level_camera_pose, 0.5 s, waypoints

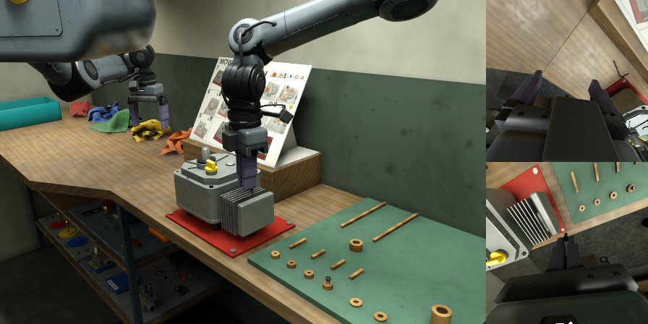R -4 341 817, -1 100 1, 48 1 -88, 9. L -304 328 1286, 0 100 0, 94 0 -35, 94. Base. Camera 521, -1 34 94, 100 4 0
R499585454499600501548501412009 L424582572500600500594500465094 B500500500

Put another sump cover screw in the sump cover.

R468572487500600500539500408006
